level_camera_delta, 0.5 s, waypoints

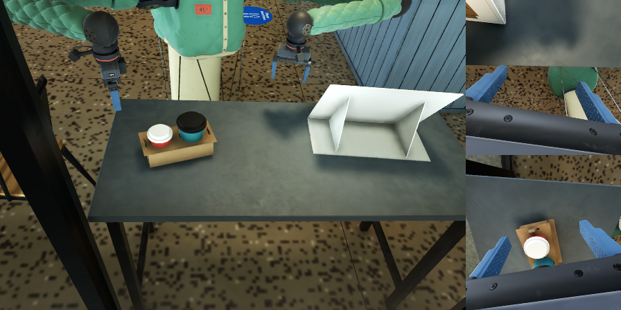R -308 683 893, 0 100 0, -33 0 94, 105. L 259 773 1172, 0 100 0, -99 0 16, 106. Base. Camera 1765, 5 72 70, 100 -6 0

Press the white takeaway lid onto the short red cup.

done
